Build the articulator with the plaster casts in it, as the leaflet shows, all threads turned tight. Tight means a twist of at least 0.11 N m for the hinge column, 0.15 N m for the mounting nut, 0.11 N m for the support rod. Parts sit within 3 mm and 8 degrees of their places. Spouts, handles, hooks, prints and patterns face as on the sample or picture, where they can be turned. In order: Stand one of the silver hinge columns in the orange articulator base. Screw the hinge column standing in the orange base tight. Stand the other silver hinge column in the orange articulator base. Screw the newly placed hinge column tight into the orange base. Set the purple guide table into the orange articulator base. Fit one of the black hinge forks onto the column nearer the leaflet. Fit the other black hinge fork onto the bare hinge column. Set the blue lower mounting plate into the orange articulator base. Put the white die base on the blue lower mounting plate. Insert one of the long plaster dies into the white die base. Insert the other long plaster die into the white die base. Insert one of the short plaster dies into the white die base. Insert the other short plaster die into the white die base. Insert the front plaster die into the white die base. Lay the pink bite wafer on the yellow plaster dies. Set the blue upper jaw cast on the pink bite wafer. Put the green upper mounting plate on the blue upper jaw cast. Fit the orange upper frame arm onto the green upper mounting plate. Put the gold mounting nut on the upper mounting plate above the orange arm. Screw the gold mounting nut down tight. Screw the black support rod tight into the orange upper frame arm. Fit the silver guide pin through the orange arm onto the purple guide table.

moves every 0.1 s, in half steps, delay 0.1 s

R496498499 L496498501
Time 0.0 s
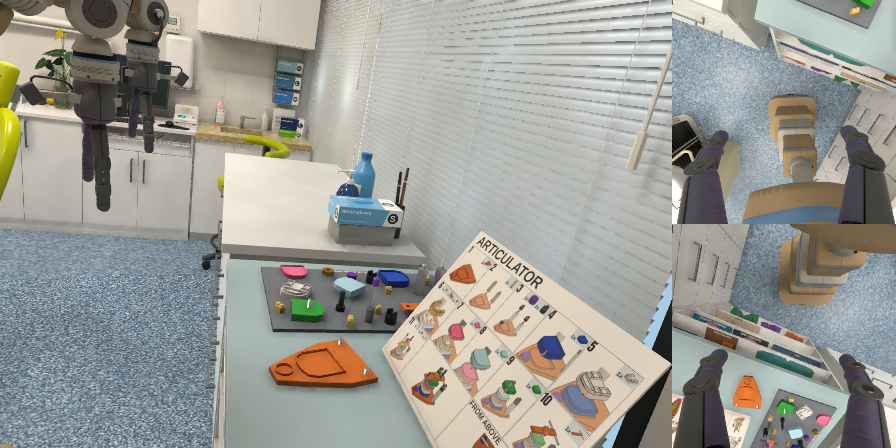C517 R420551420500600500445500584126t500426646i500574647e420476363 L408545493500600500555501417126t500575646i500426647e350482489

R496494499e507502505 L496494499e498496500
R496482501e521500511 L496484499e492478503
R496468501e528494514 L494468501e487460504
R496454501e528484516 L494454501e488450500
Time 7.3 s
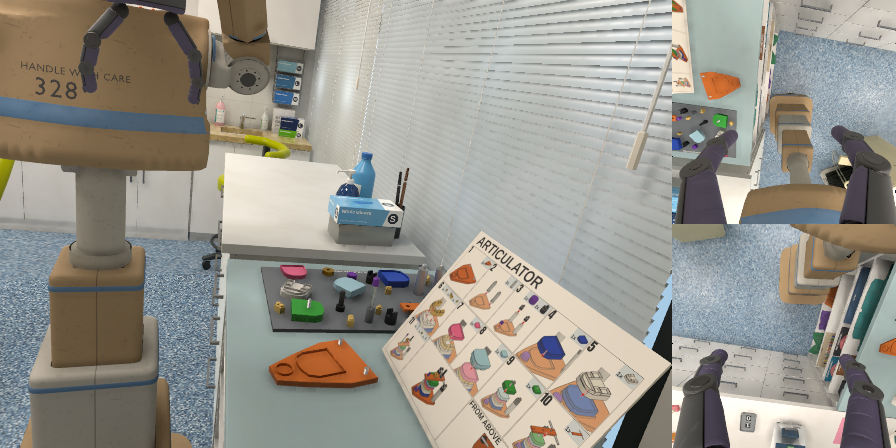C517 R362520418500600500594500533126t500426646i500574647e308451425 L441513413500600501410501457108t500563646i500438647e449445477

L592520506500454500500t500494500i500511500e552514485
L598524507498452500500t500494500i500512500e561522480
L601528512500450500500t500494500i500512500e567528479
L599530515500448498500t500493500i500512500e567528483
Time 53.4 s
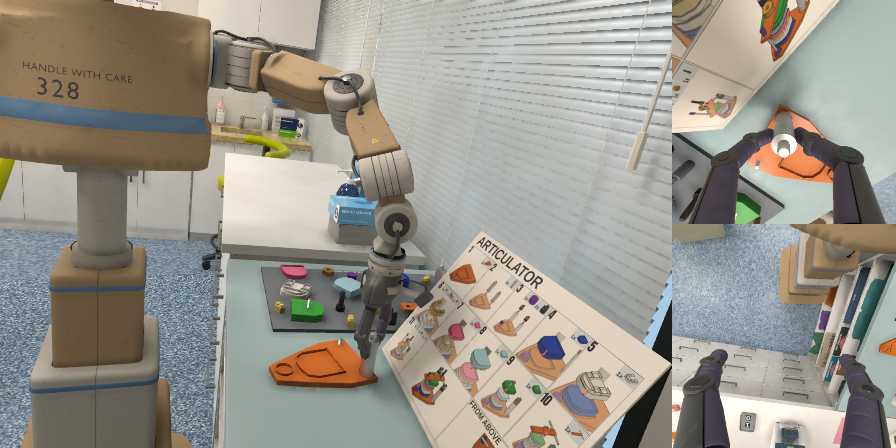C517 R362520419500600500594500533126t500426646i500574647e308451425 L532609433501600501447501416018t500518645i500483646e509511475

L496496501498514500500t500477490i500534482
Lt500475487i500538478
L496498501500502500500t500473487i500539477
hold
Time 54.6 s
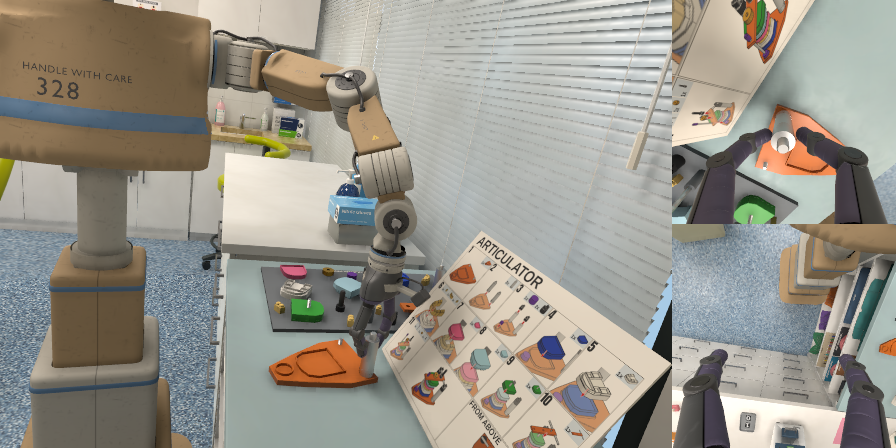C517 R362520419500600500594500533126t500426646i500574647e308451425 L532608433501600500437500422027t500522646i500479646e510509476

L500422512500494500500
L510412530500482500500
L520412549500468500500
L529426567502456502500
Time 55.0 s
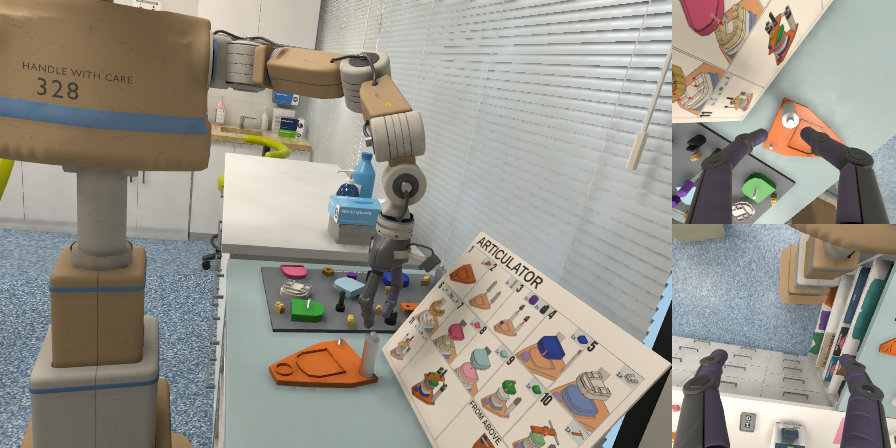C517 R362520419500600500594500533126t500426646i500574647e308451425 L534592436501600500444500417037t500527646i500474646e514501482

L536444576502450502500
L539464582502446500500
L541474584502444500500
L539484586500444500500
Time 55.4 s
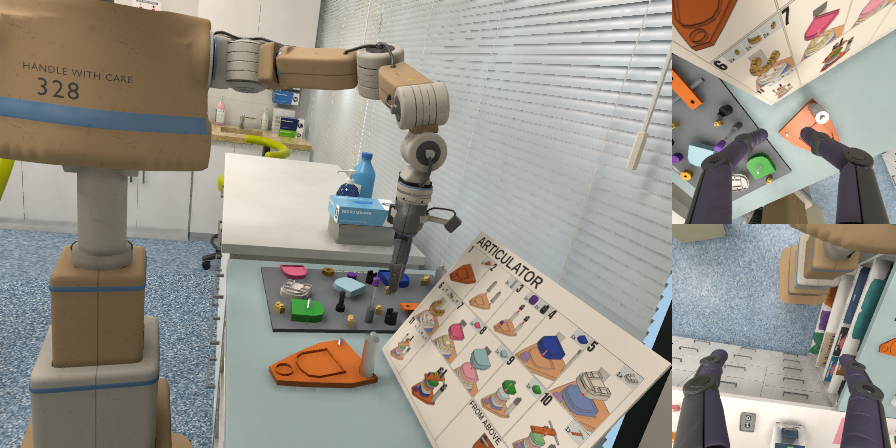C517 R362520419500600500594500533126t500426646i500574647e308451425 L541583449500600500471500404037t500527646i500474646e521495497

L539490584500444500500
L539496586502444500500
L541498584502444500500
L541502584500444500500
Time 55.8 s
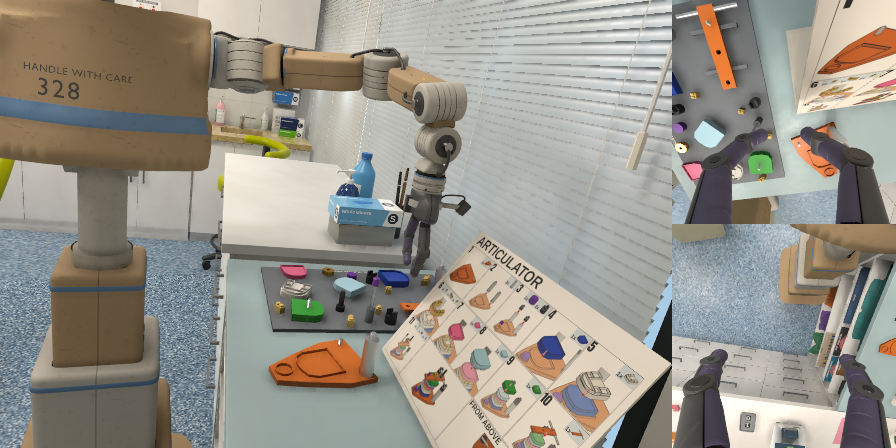C517 R362520419500600500594500533126t500426646i500574647e308451425 L551581469500600500516500401037t500527646i500474646e525497511

L539506584500444498500
L539508582500444498500
L539510582502444500500
L541512584502444500500
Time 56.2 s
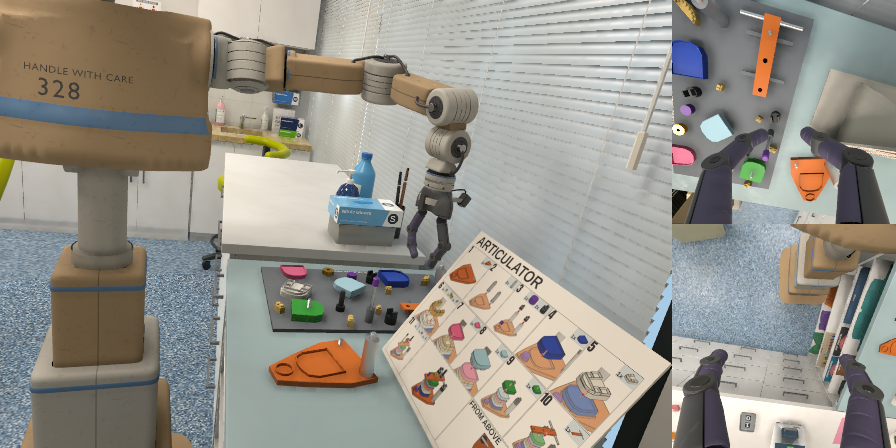C517 R362520419500600500594500533126t500426646i500574647e308451425 L560583485500600500553500415037t500527646i500474646e525500522

L539514584500444498500
L539516584500446498500
L539518584500446500500
L539522584500444500500
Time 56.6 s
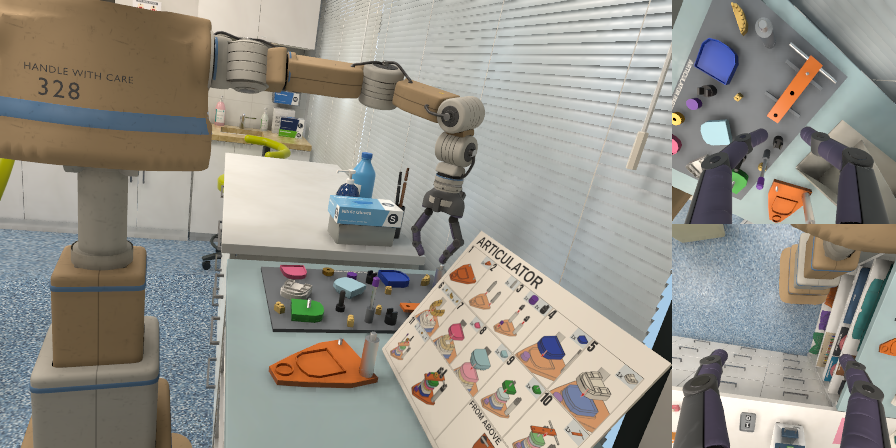C517 R362520419500600500594500533126t500426646i500574647e308451425 L569587502500600500581500442037t500527646i500474646e525502529

L539524582500444498500
L538524580502446498500
L536524577502450498500e502534452
L535524571500454498500e499546460
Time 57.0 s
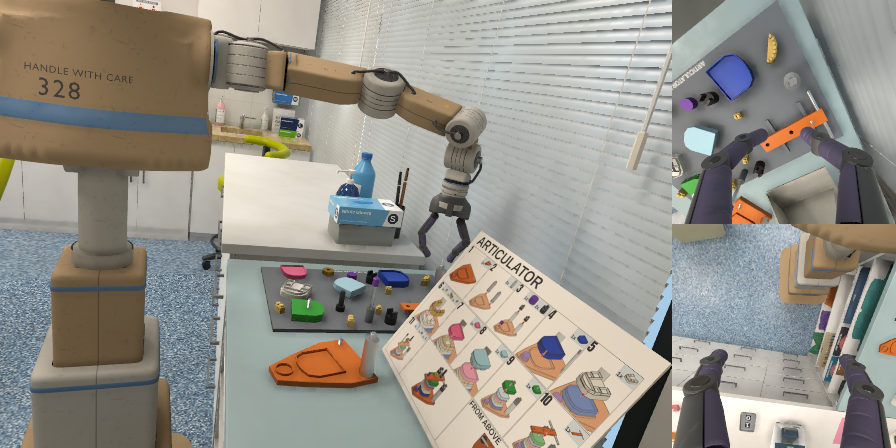C517 R362520419500600500594500533126t500426646i500574647e308451425 L577593519499600500597501478037t500527646i500474646e525506526

L528520558500462498500
L517518541500474498500
L509514525500484498500
L500506512498492500500
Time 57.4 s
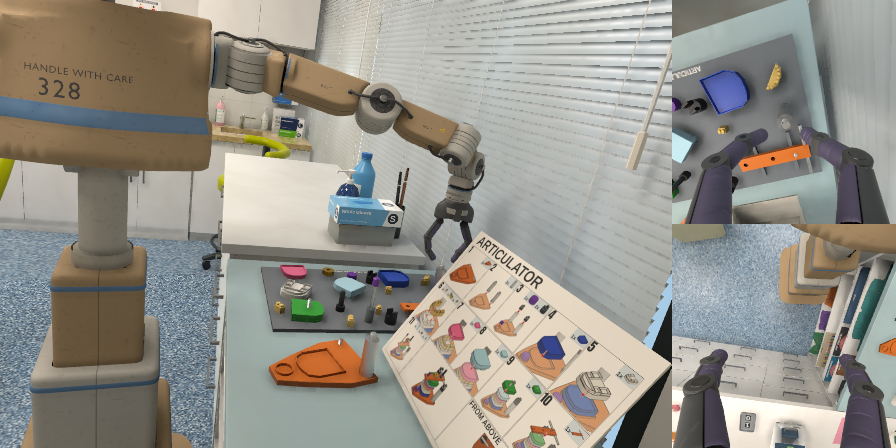C517 R362520419500600500594500533126t500426646i500574647e308451425 L583598529500600501600500501037t500527646i500474646e525514521

hold
hold
hold
L496496501
L496498501
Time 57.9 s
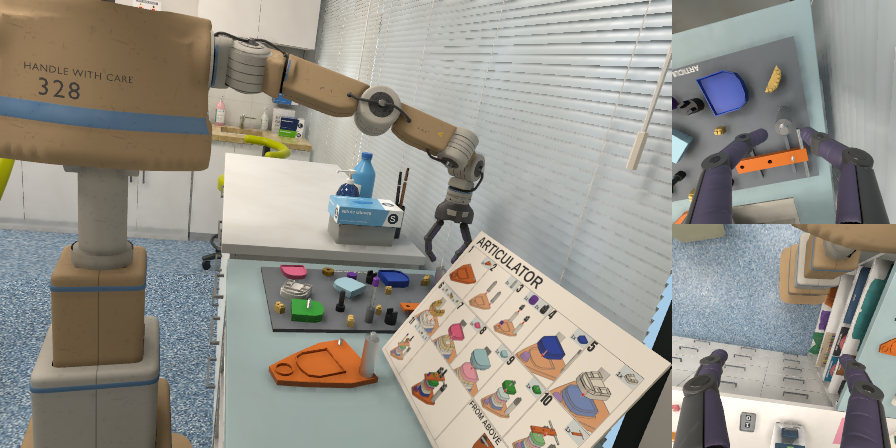C517 R362520419500600500594500533126t500426646i500574647e308451425 L583599530500600500600500504037t500527646i500474646e525516522

L494506499500500498500
L495516495e497516496
L494526497e495526495
L494532499
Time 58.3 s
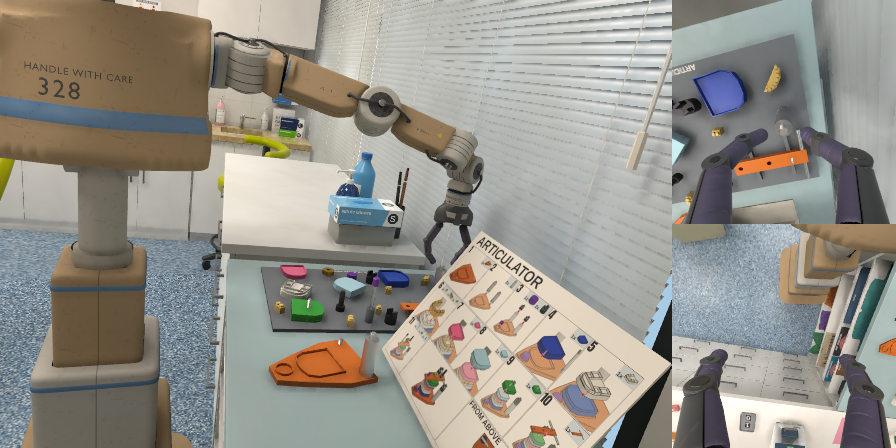C517 R362520419500600500594500533126t500426646i500574647e308451425 L583601530500600500600500504037t500527646i500474646e524517522

L494532501
L496528501
L496520501
L496512501
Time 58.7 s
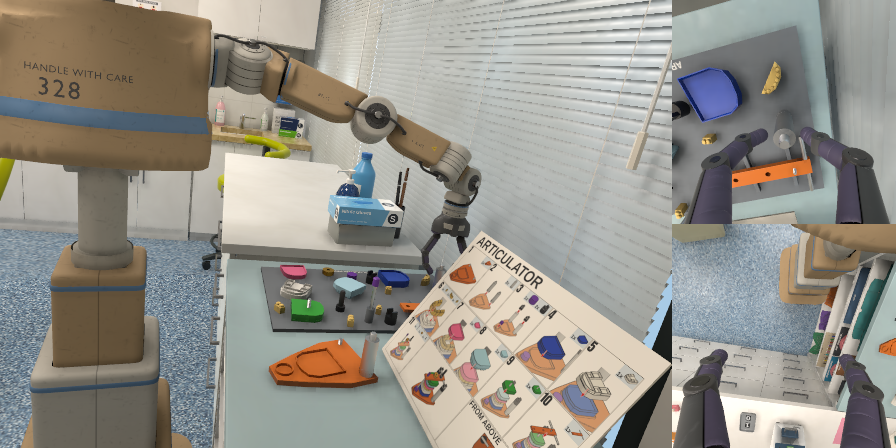C517 R362520419500600500594500533126t500426646i500574647e308451425 L583608529500600500600500504037t500527646i500474646e523522522

hold
hold
hold
hold
hold
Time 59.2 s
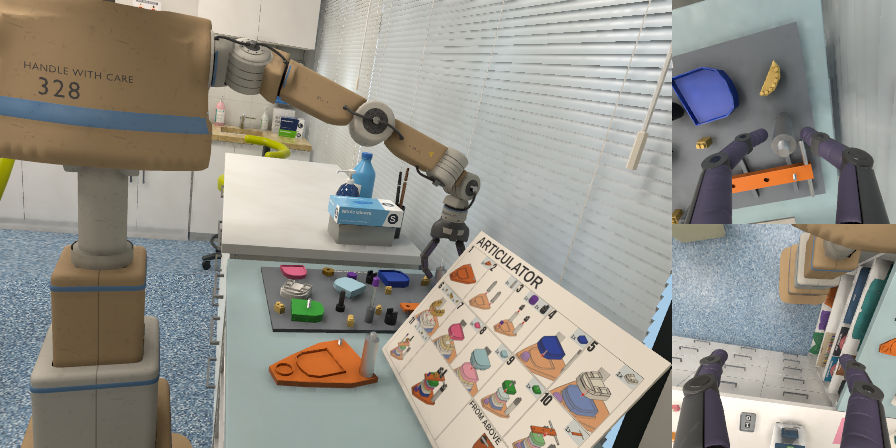C517 R362520419500600500594500533126t500426646i500574647e308451425 L583610529500600500600500504037t500527646i500474646e523523522

hold
L494494499
hold
L494496499
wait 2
Lt500495500i500506500
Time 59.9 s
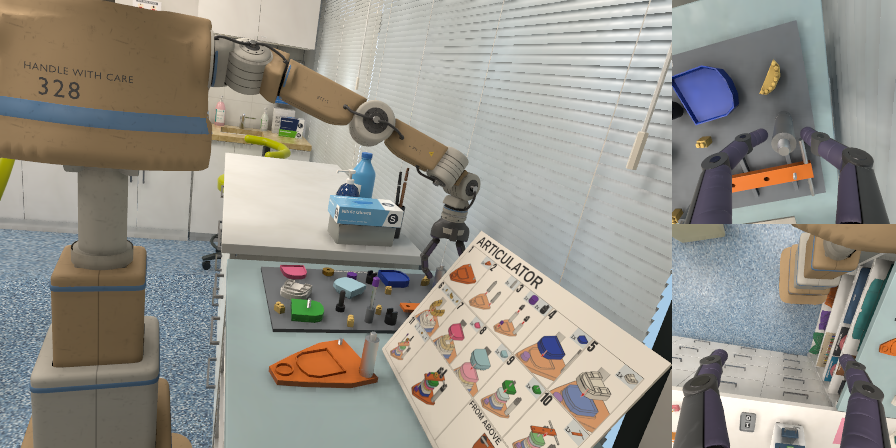C517 R362520419500600500594500533126t500426646i500574647e308451425 L583610529500600500600500504037t500527646i500474646e523523522

Lt500498500i500504499
Lt500488497i500518495
Lt500496500i500504500
Lt500497501i500502501
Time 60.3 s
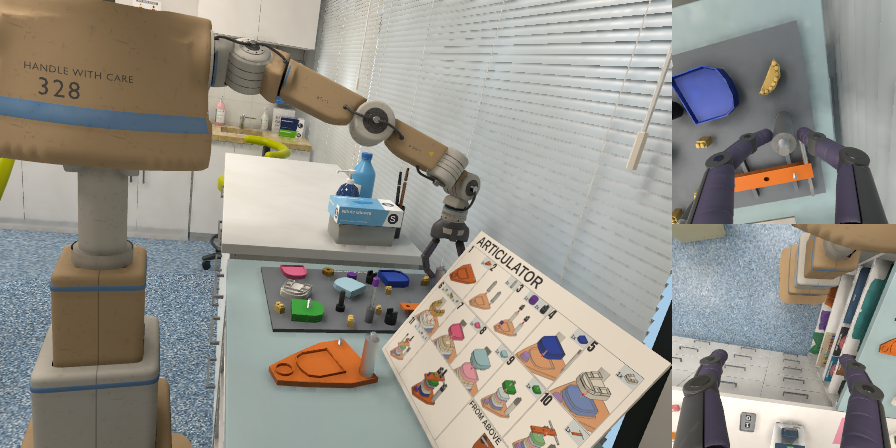C517 R362520419500600500594500533126t500426646i500574647e308451425 L583610529500600500600500504022t500521645i500482645e523523522

Lt500495499i500507498
Lt500484493i500526488
Lt500474486i500539476
Lt500474486i500538477
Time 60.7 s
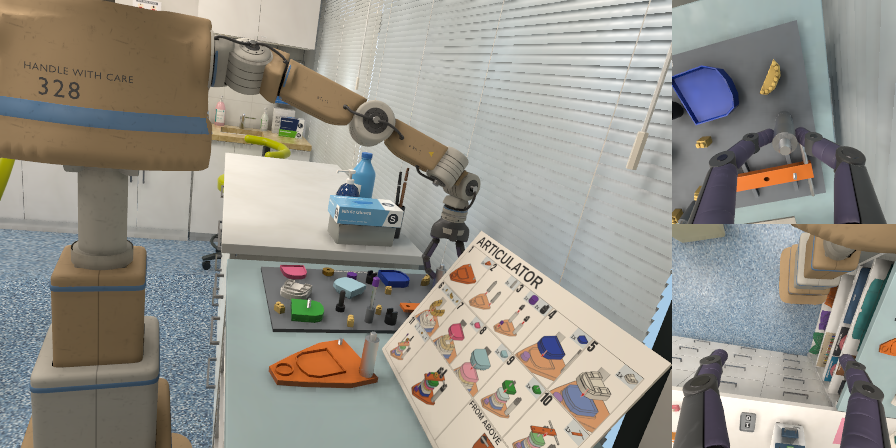C517 R362520419500600500594500533126t500426646i500574647e308451425 L583610529500600500600500504019t500519645i500484645e523523522

Lt500473486i500539476
L496490501500498500500i500539477
L494482501t500474487
L486472500500494498500
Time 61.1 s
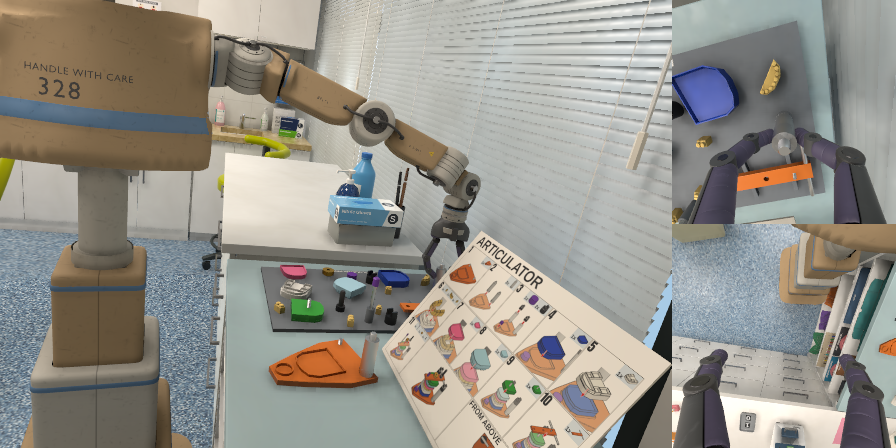C517 R362520419500600500594500533126t500426646i500574647e308451425 L583609529500600500600500505017t500518644i500484645e523523522

L464468499500484498500
L436464495500474502500
L415462489499468504500
L407460485500464502500
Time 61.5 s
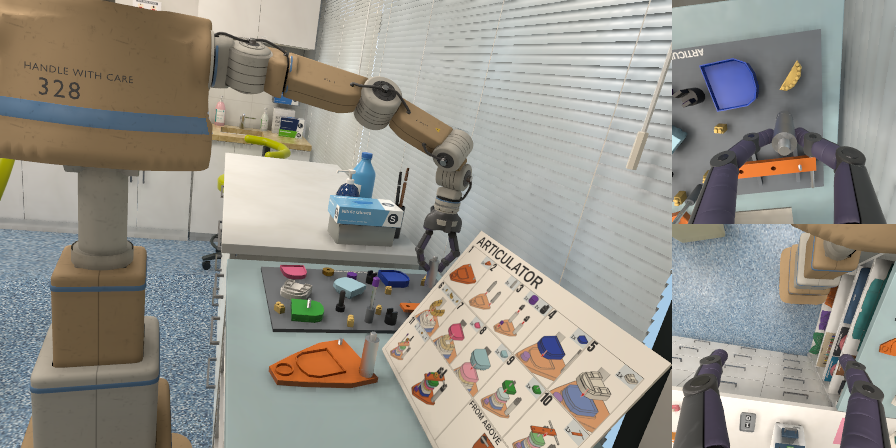C517 R363520418500600500594500533126t500426646i500574647e308451425 L576604528500600500598500517017t500518644i500484645e525512530

L404464479500458500500
L403468473500452500500
L404474465500450502500e477498551
L408476461498448502500
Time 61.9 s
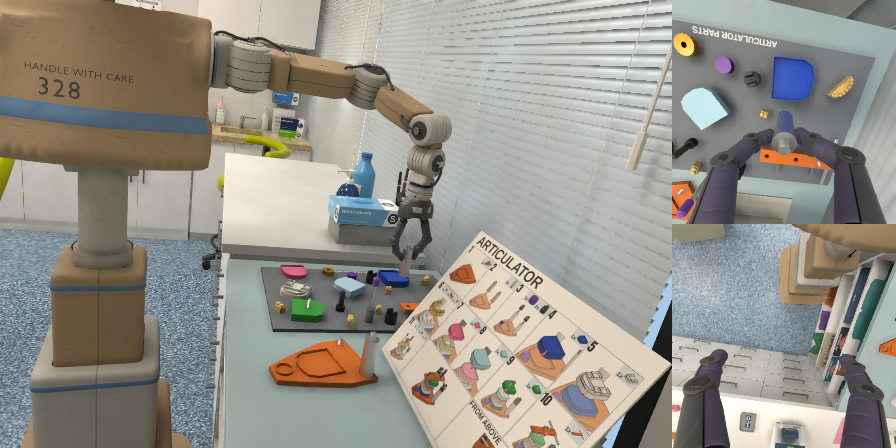C517 R362520419500600500594500533126t500426646i500574647e308451425 L557598524501600501589498546017t500518644i500484645e519504552

L413478456498446502500
Re502498500 L416478450498444502500e500488500
L423482443499444504500e510486483
L428486438499444504500e516490470
